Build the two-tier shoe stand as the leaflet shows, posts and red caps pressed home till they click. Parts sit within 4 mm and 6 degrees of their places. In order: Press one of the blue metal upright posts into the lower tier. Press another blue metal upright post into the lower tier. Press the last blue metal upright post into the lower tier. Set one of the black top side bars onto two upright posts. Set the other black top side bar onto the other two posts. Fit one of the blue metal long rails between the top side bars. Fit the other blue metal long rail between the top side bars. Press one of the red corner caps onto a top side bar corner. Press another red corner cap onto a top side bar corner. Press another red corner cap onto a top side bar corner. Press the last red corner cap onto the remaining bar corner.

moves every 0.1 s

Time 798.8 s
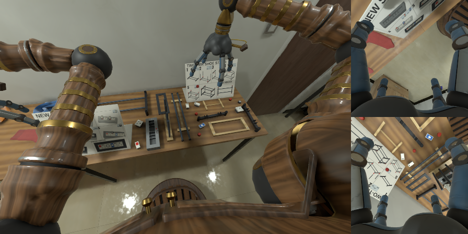C554 R547594394500600500402500478195t500390679i609500679m500609679r391500679e630538332 L336602305500600500598500522195t500610679i610500679m500390679r390500679e431553339 E487554

R499499499 L499500499
B501503500
B502509500
R498499498 B505518500
B508528501
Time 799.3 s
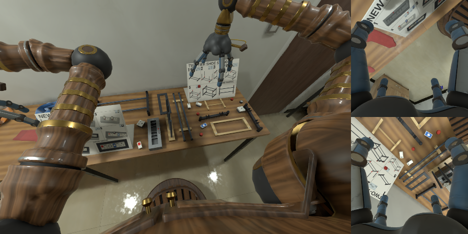C554 R546594394499600500402499478195t500390679i609500679m500609679r391500679e630538332 L335602306500600500598500522195t500610679i610500679m500390679r390500679e431554339 E487554

L496502498 B510537501
B511545501
B513551501
B515556500
B516560500
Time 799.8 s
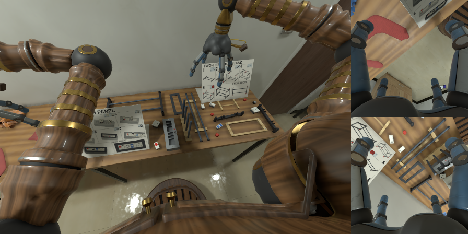C554 R546594394500600500402500478195t500390679i609500679m500609679r391500679e633538332 L336602305500600500598500522195t500610679i610500679m500390679r390500679e434554339 E487554

B517564501
B517565502
B517565501
B517565501
B516562501
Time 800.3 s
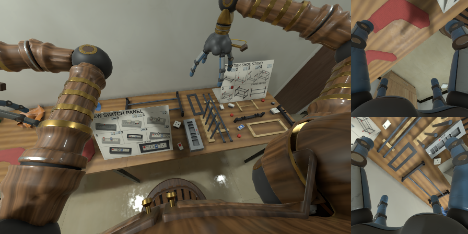C554 R547594394500600500402500478195t500390679i609500679m500609679r391500679e634538332 L336602305500600500598500522195t500610679i610500679m500390679r390500679e435553339 E487554

B515558501
B514553501
B513547501
B510539501
B508531501
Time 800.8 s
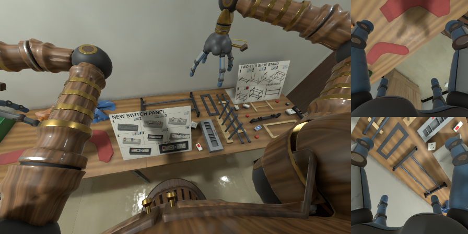C554 R547594393500600500402500478195t500390679i609500679m500609679r391500679e633538332 L337603305500600500598500522195t500610679i610500679m500390679r390500679e434553339 E487554

B506522500
B504513500
hold
hold
hold
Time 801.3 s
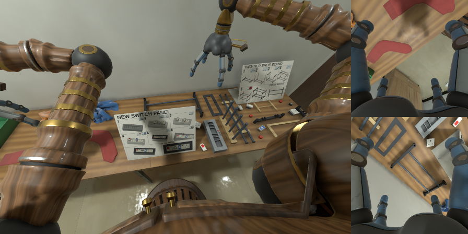C554 R547594393500600500402500478195t500390679i609500679m500609679r391500679e630538332 L336602305500600500598500522195t500610679i610500679m500390679r390500679e431553339 E487554

hold
hold
hold
hold
hold
hold
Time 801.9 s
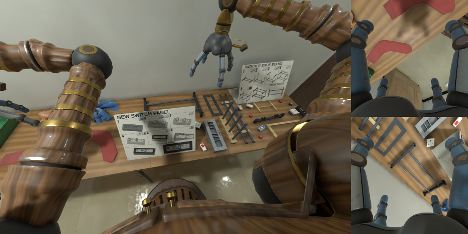C554 R547594394500600500402500478195t500390679i609500679m500609679r391500679e630538332 L336602305500600500598500522195t500610679i610500679m500390679r390500679e431554339 E487554

E496499
E477497
E451494
E431491
E431491
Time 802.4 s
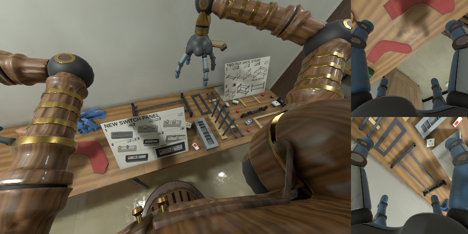C553 R519594399500600500407500462195t500390679i609500679m500609679r391500679e612539352 L326603278500600500593500538195t500610679i610500679m500390679r390500679e414554327 E478552

E452494
hold
hold
hold
hold
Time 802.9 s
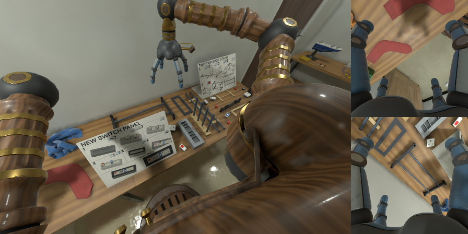C552 R491595400500600500415500447195t500390679i609500679m500609679r391500679e590539369 L321603248500600500585500553195t500610679i610500679m500390679r390500679e399554311 E468551

hold
hold
R509502495500496500500t500503500i498500500m500498500r502500500
R520505491500492500500t500508500i492500500m500492500r508500500
R530507488500488500500t500512500i488500500m500488500r512500500
R537509485500485500500t500510500i489500500m500489500r511500500e530513486
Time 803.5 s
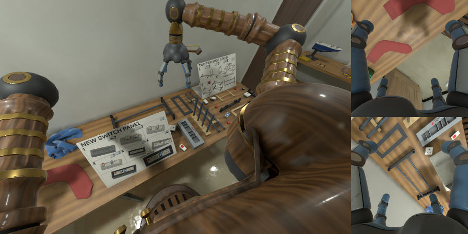C552 R501598396500600500424500436178t500401679i599500679m500599679r401500679e598543366 L321603248500600500585500553195t500610679i610500679m500390679r390500679e399554311 E468551

R541511484500483500500t500507500i489500500m500489500r511500500e536514481
R542512484500482500500t500505500i489500500m500489500r511500500e536517479
R543513483500482500500t500505500i489500500m500489500r511500500e535519477
R543514483500482499500t500506500i489500500m500489500r511500500e535520475
R543516483500482499500t500507500i489500500m500489500r511500500e532522474
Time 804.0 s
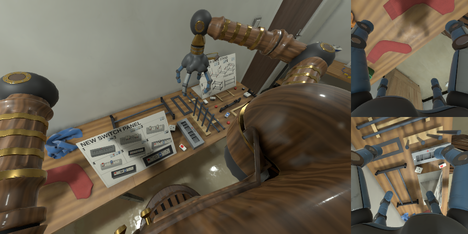C552 R525605388499600501450500413152t500411679i582500679m500582679r418500679e619552352 L321603248500600500585500553195t500610679i610500679m500390679r390500679e399554311 E468551

R541519483499483499500t500508500i489500500m500489500r511500500e530522473
R535522485499486499500t500509500i489500500m500489500r511500500e524521476
R527523489500489499500t500509500i489500500m500489500r511500500e520519479
R517522492500492500500t500509500i488500500m500488500r512500500
R509518495500496500500t500509500i488500500m500488500r512500500
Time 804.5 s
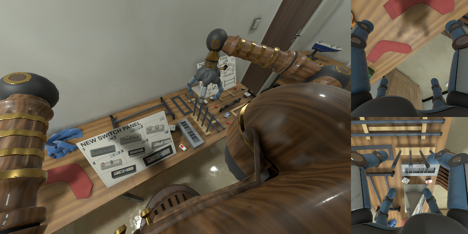C552 R540618382499600500471500404121t500425679i565500679m500565679r435500679e633564338 L320603248500600500585500553195t500610679i610500679m500390679r390500679e399555311 E468551

R504513497t500509500i488500500m500488500r512500500
R500508498500500499500t500511500i487500500m500487500r513500500
R500503499t500512500i487500500m500487500r513500500
Rt500512500i487500500m500487500r513500500
R500499498t500513500i487500500m500487500r513500500
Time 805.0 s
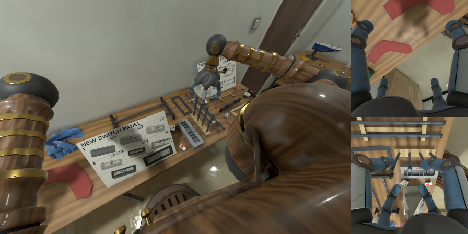C552 R541622382500600500472500404084t500443679i546500679m500546679r454500679e633567337 L320603248500600500585500553195t500610679i610500679m500390679r390500679e399555311 E468551

Rt500513499i487500499m500487499r513500499
Rt500513499i487500499m500487499r513500499
Rt500513500i487500500m500487500r513500500
R499498498t500511500i489500500m500489500r511500500
Rt500512500i495500500m500495500r505500500
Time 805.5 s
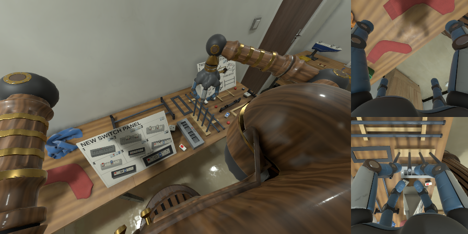C552 R540621382500600500471500404045t500463679i528500679m500528679r472500679e633567338 L320603248500600500585500553195t500610679i610500679m500390679r390500679e399555311 E468551

Rt500512500i497500500m500497500r503500500
Rt500502499i495500498m500495498r505500498
Rt500508495i483500492m500483492r517500492
Rt500504500i499500500m500499500r501500500
R500504498t500507498i493500497m500493497r507500497
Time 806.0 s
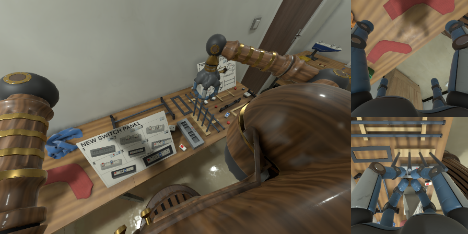C552 R540622382500600500471500404025t500474677i519500676m500519676r481500676e633567338 L320603248500600500585500553195t500610679i610500679m500390679r390500679e399555311 E468551

R500513498t500512495i486500492m500486492r514500492
R500524499t500499502i506500503m500506503r494500503e500513500
R500533499e499518500
R499538498m500513506e498523500
R499541498i506500502r494500502e500524498
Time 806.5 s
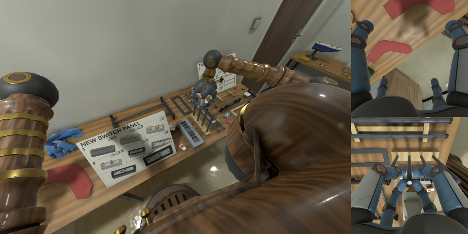C552 R540638382500600500471500404030t500475679i524500679m500524679r476500679e634575337 L320603248500600500585500553195t500610679i610500679m500390679r390500679e399555311 E468551

R500539499
R500534499
R500526498
R500517498
R500508499
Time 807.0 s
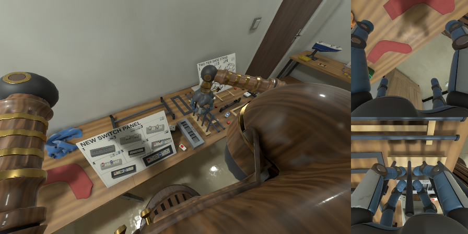C552 R540654382500600500472500404032t500474679i526500679m500526679r474500679e633585335 L320603248500600500585500553195t500610679i610500679m500390679r390500679e399554311 E468551

hold
hold
Rt500503500i497500500m500497500r503500500
Rt500506500i495500500m500495500r505500500
Ri495500500m500495500r505500500
Rt500506500i494500500m500495500r506500500
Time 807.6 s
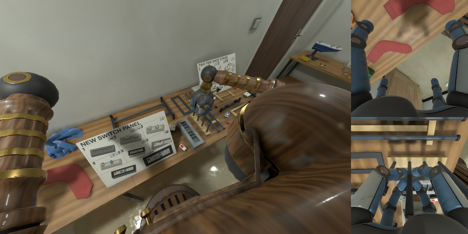C552 R540654382500600500471500404022t500480679i521500679m500521679r479500679e634585335 L320603248500600500585500553195t500610679i610500679m500390679r390500679e399554311 E468551

Rt500506500i494500500m500495500r506500500
Rt500506500i494500500m500494500r506500500
Rt500506499i494500499m500494499r506500499
Rt500506499i494500499m500494499r506500499
Rt500501499i499500499m500499499r506500499
Rt500505496i492500495m500491495r508500495
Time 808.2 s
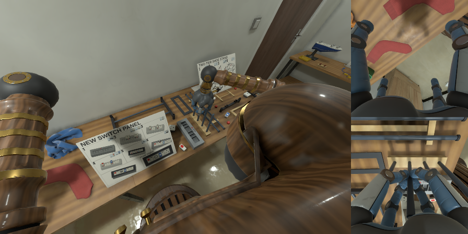C552 R540654382500600500471500404010t500487680i515500680m500516680r486500680e634585335 L320603248500600500585500553195t500610679i610500679m500390679r390500679e399554311 E468551

Rt500515491i478500486m500478486r520500486
Rt500522486i468500478m500468478r529500478
Rm500470479r528500480
Rm500469479r528500480
Rm500469478r529500480
Rt500521486i469500478m500468477r529500479
hold
Rt500522485i467500476m501467476r531500477
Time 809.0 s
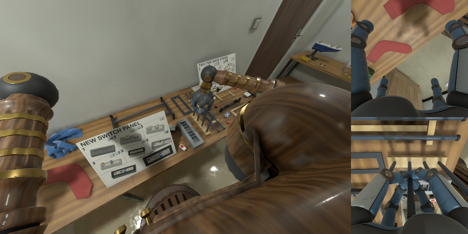C552 R540654382500600500471500404006t500488678i514500678m500514678r488500678e633585335 L320603248500600500585500553195t500610679i610500679m500390679r390500679e399554311 E468551

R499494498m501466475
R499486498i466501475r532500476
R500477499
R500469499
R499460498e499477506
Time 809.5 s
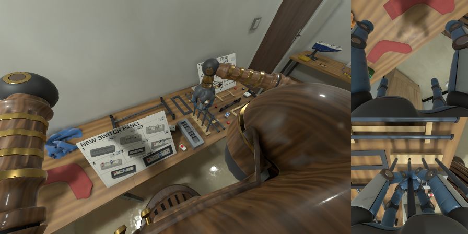C552 R540643382500600500471500404006t500489678i513500678m500514678r488500678e634581336 L320603248500600500585500553195t500610679i610500679m500390679r390500679e399554311 E468551

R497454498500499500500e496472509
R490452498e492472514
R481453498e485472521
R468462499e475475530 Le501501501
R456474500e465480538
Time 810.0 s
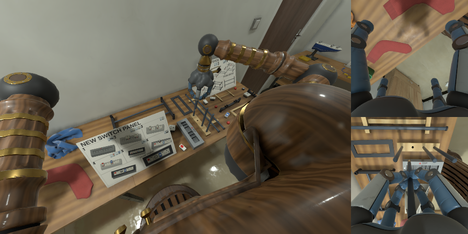C552 R529620382500600501472501404005t500490677i514498678m498515679r490498677e628566344 L320603248500600500585500553195t500610679i610500679m500390679r390500679e399555311 E468551

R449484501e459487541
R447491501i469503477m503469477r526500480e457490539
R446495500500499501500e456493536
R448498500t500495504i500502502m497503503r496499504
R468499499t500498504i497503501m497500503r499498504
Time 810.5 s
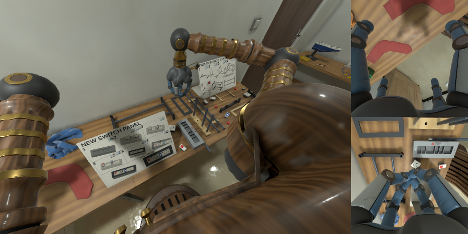C552 R502617383500600500473500404000t500491678i514497680m502511678r489502678e605560364 L321604248500600500585500553195t500610679i610500679m500390679r390500679e399555311 E468551

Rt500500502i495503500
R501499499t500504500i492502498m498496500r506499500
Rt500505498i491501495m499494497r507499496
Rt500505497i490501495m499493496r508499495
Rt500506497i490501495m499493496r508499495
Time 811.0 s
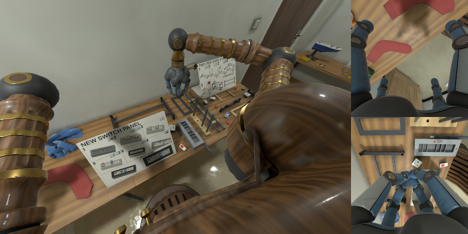C552 R501617383500600500473500404000t500491679i513499681m501510679r488501680e603560366 L321603248500600500585500553195t500610679i610500679m500390679r390500679e399555311 E468551

B499500500
B494500500
Rt500505497i491501495 B486499500
Rt500504497r508500496 B476498500
Rr507500496 B467498500
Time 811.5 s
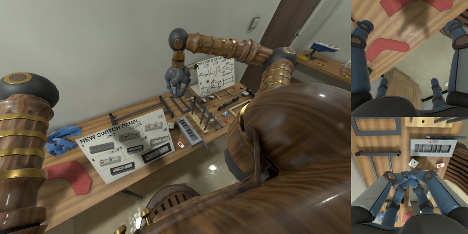C552 R502617382500600500473500404000t500491679i513499681m501510679r488501680e603560366 L321604247500600500585500553195t500610679i610500679m500390679r390500679e399555311 E468551

Ri491502495 B459497500
Ri492502496m500494497 B453497500
B447497500
B442496500
Rt500504498 B437496500
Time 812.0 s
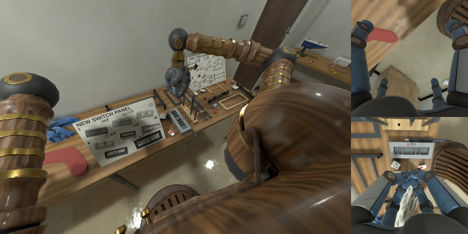C552 R501617383500600500473500404000t500491679i513499681m501510679r488501680e602560368 L321604248500600500585500553195t500610679i610500679m500390679r390500679e398555314 E468551

Rm500494497 B434496500
Rr506500497 B432496500
B432495501
Rt500503498i492502496 B433495500
B435496500
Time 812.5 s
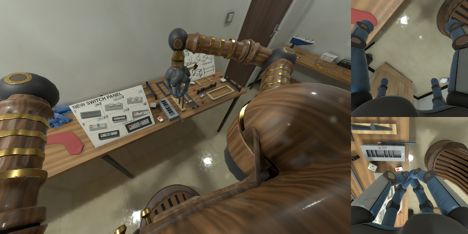C552 R501617383500600500473500404000t500491679i513499681m501510679r488501680e601560369 L321603248500600500585500553195t500610679i610500679m500390679r390500679e397555314 E468551

Ri493502496m500495497r506501497 B437496500
B442496500
B447496500
Rt500503498 B454497500
Ri493502496 B461498500
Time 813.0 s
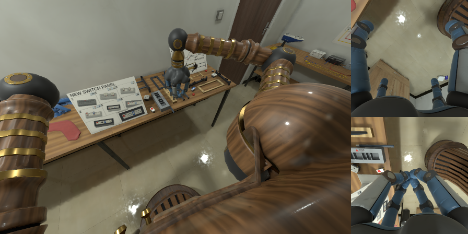C552 R501617384499600500473500404000t500491679i513500681m502511679r488502680e601561368 L320603249500600500585500553195t500610679i610500679m500390679r390500679e397555314 E468551

B469498500
B477498500
Rm500495497 B486499500
Rr505501497
hold
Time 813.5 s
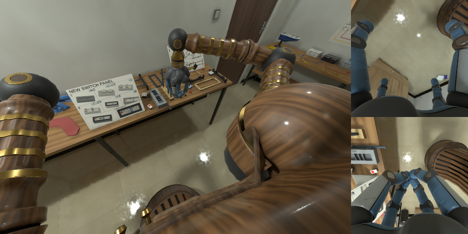C552 R501617384500600500473500404000t500491679i513500680m502511679r488502680e602561366 L320603249500600500585500553195t500610679i610500679m500390679r390500679e399555312 E468551

hold
Rm501495497
hold
hold
Ri493502496m500495497
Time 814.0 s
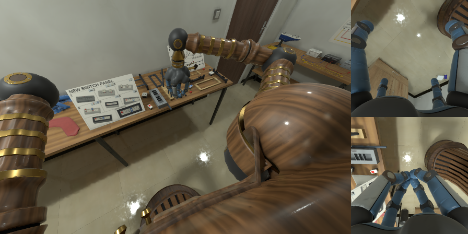C552 R501617383500600500473500404000t500491679i513500680m502511679r488502679e603560366 L321603248500600500585500553195t500610679i610500679m500390679r390500679e399555311 E468551

hold
Rt500502498
hold
R500501499501499500500i494502497
R499510501503497501500t500496500i500502498m500501499r498500499
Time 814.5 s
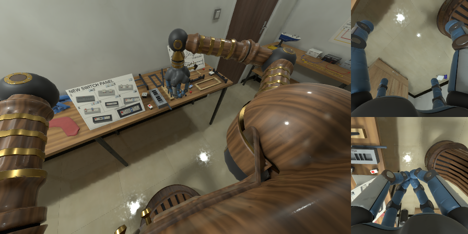C552 R501618383499600501474501403001t500491678i514500680m502511679r488502679e603561366 L321603248500600500585500553195t500610679i610500679m500390679r390500679e399555311 E468551

R498520505505494502500t500487501i510502499m500511500r489500500
R498529508508491504500t500480502i515502499m500516500r484501500
R498534509511490505500t500486501r486500501e511524493 Le500501500
R498535509512488505500t500494500i508500501m499508501e512522491
R498533508513487504500t500500499i502499500r497499500
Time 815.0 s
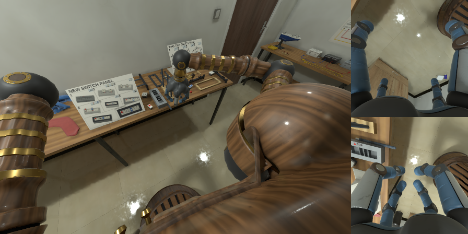C552 R499635389491598517492516402034t500472679i528502679m501526679r472502679e608571362 L321603248500600500585500553195t500610679i610500679m500390679r390500679e399554311 E468551

R498531508514487504500
R498529508514488504500t500501500i499499500r501499500
R498527507514488503500r501499500
R498526506515488503500m499500500
R498524506515488502500i499500500m499499500
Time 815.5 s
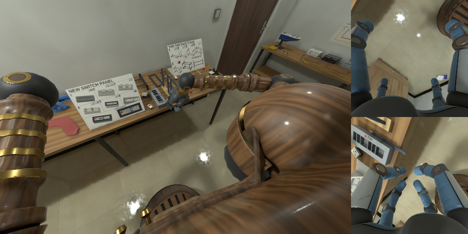C552 R498651395479590538513541410033t500474679i527501679m500527679r473501679e615583356 L321603248500600500585500553195t500610679i610500679m500390679r390500679e399554311 E468551

R498522505515488501500t500501500i499499500r501499500
R499521505516489501500
R499521504516489501500
R499519504516490500500
R499518504516490499500
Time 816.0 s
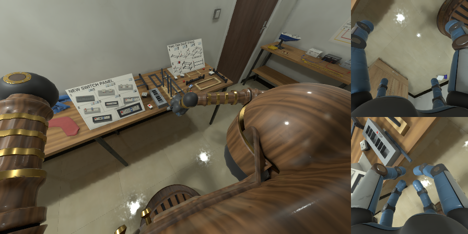C552 R497662399470577557530564430032t500474679i526500679m500526679r474500679e620593348 L321603248500600500585500553195t500610679i610500679m500390679r390500679e399554311 E468551

R498518504516490499500
R499517504517491499500
R499516504517491498500
R499516503517492498500
R499515503517492498500
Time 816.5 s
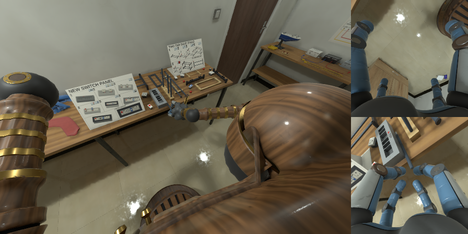C552 R496671402461558572543580458032t500474679i526500679m500526679r474500679e623604340 L320603248500600500585500553195t500610679i610500679m500390679r390500679e399554311 E468551

R499514503517493497500
R499513503517494497500e499527481
R499513502517494497500e499527480
R499512502517494496500e498526482
R499512502518495496500e496526483
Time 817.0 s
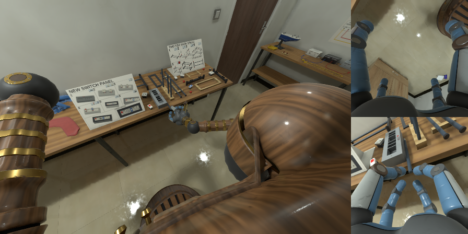C552 R495678405455536582552585491032t500474679i526500679m500526679r474500679e624618330 L320603248500600500585500553195t500610679i610500679m500390679r390500679e399555311 E468551

R499511502518496496500e494525484
R499510502518496496500e493524485
R499509502518497495500e492523487
R498508501517498495500
R498507501515499496500
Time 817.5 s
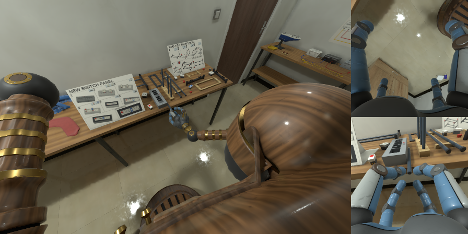C552 R494683407453512587559577521032t500474679i526500679m500526679r474500679e620631323 L320603248500600500585500553195t500610679i610500679m500390679r390500679e399555311 E468551

R499506501513499497500
R500503501510499498500
R500502500507500498500
R499501499505500499500
R499500499504500499500
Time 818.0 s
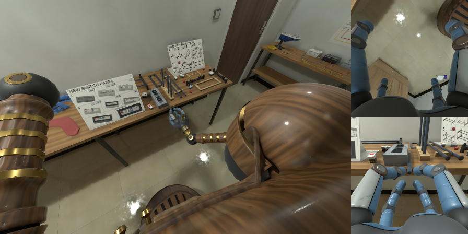C552 R494685408452500588562571534032t500474679i526500679m500526679r474500679e617635321 L320603248500600500585500553195t500610679i610500679m500390679r390500679e399555311 E468551

hold
hold
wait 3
R501499499
hold
hold
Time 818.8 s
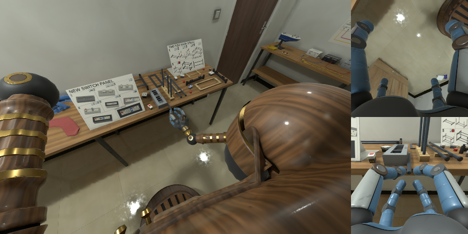C552 R494685408452500588562570534032t500474679i526500679m500526679r474500679e617636321 L320603248500600500585500553195t500610679i610500679m500390679r390500679e399555311 E468551

R499499501
R496499507
R492499513
R490499515e489506507
R491499514
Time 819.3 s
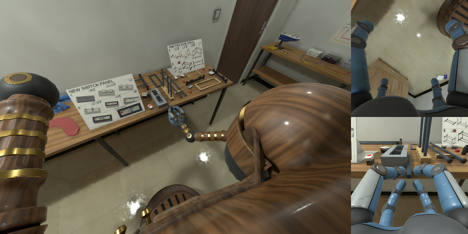C552 R491685413452500588562570534032t500474679i526500679m500526679r474500679e613637324 L320604248500600500585500553195t500610679i610500679m500390679r390500679e399555311 E468551

R493499511
R494499509
R496499506
R498498503
R499499501
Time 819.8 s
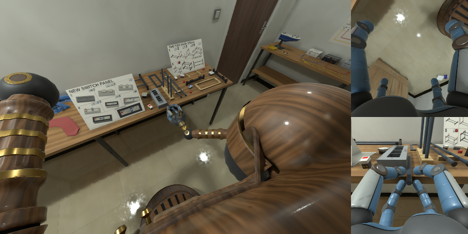C552 R489685418452500588562570534032t500474679i526500679m500526679r474500679e611638326 L321603248500600500585500553195t500610679i610500679m500390679r390500679e399555311 E468551

hold
hold
Rt500503500i497500500m500497500r503500500
Rt500505500i495500500m500495500r506500500
Rt500505500i494500500m500495500
Rt500505500i494500500m500495500r506500500
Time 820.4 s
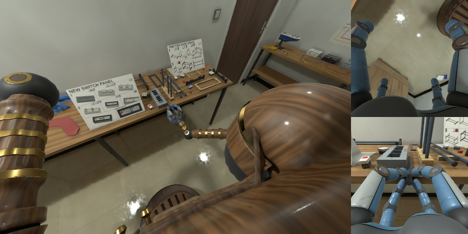C552 R488685418452500588562570534022t500480679i521500679m500521679r479500679e610638327 L320603248500600500585500553195t500610679i610500679m500390679r390500679e399555311 E468551

Rt500505500i494500500m500495500r506500500
Rt500505500i494500500m500494500r506500500
Rt500505500i494500499m500494499r506500499
Rt500505500i493500499m500494499r507500499
Rt500500499i496500500m500494500r504500500
